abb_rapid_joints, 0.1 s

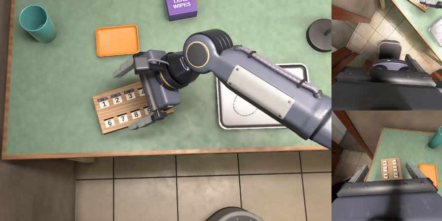R joints 3 52 13 56 15 57 -76, 680 -68 145, 25 67 -69, 94 -35 0, 110. L joints -31 22 1 64 -18 104 29, 434 104 352, 0 0 -100, 0 -100 0, 110. Torso joints 431. Camera 504 -31 843, 15 -12 -98, -61 -79 0
T_ROB_R: MoveAbsJ [3.2,51.8,12.6,56.1,15.0,56.9,-75.7], vmax, fine, tool0;
T_ROB_R: g_MoveTo 109.6;
T_ROB_L: MoveAbsJ [-31.1,21.5,0.6,64.3,-17.8,104.4,28.8], vmax, fine, tool0;
T_ROB_L: g_MoveTo 110.0;
Set_torso [430.8];

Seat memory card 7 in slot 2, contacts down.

T_ROB_R: MoveAbsJ [6.7,47.6,11.3,59.9,17.7,58.8,-79.9], vmax, fine, tool0;
T_ROB_L: MoveAbsJ [-31.1,21.5,0.6,64.1,-17.8,104.5,28.8], vmax, fine, tool0;
